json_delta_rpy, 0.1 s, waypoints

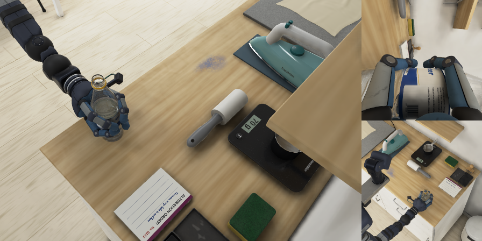R 519 -12 1010, 100 -2 0, -1 -70 71, 20, tips 0 -23 141, 17 -2 139, -2 13 138, -12 2 138. Base. Camera 850 -205 1597, -34 43 -83, 73 68 5

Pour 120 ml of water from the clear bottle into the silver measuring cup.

{"arm": {"position": {"x": 0.0, "y": 0.0, "z": 15.0}, "rotation": {"roll": -0.3, "pitch": 0.2, "yaw": 0.0}, "grip": 0.03, "thumb": {"thumb_x": 0.0, "thumb_y": 10.5, "thumb_z": -4.7}, "index": {"index_x": -10.0, "index_y": 4.1, "index_z": -3.9}, "middle": {"middle_x": 2.3, "middle_y": -9.3, "middle_z": -3.8}, "ring": {"ring_x": 10.0, "ring_y": -5.0, "ring_z": -5.0}}, "base": {"forward": 0.2, "left": -0.3, "turn_left": 0.0}}
